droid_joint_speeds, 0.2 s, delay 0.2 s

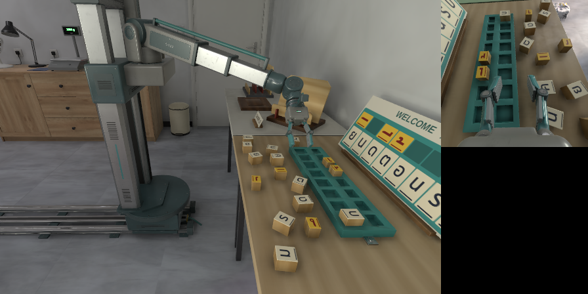R joints 28 76 133 139 127 60 84, 673 -510 81, -2 -78 -63, -100 2 0, 50. Torso joints 695. Base. Camera 372 -1203 421, 3 89 -46, 100 -3 1

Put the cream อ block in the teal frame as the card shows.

[0.01, -0.09, -0.116, -0.117, 0.03, -0.06, 0.05, 0.48, 0.000, 0.000, 0.000, 0.00]
